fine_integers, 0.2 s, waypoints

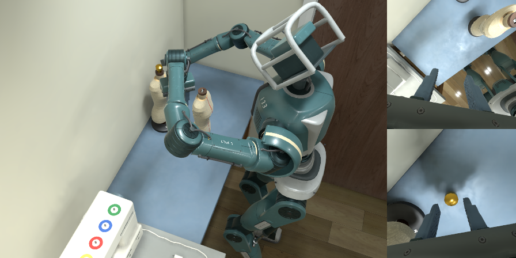R 559 -283 65, -1 -1 -100, -50 -86 1, 43. L 412 92 446, -1 0 -100, -80 -60 1, 49. Base. Camera 14 1032 1567, 21 -59 -78, -94 -34 0
55889,-28281,6548,30246,-8169,-73,4346,41240,9168,44563,28052,-14010,-66,4866,0,0,0

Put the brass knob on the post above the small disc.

55971,-28251,4349,30273,-8291,60,4346,41231,9170,44566,28052,-14011,-66,4867,4,8,2
